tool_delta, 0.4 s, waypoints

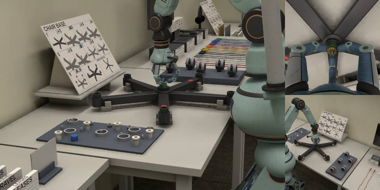R 73 497 1866, 4 100 0, -100 4 -5, 30, tips 0 -24 132, 20 11 131, -20 11 132. Base. Camera 582, -1 28 96, 100 2 0

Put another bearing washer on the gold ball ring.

R500500492500500500505t500497501i503502500m497502500 B500500500
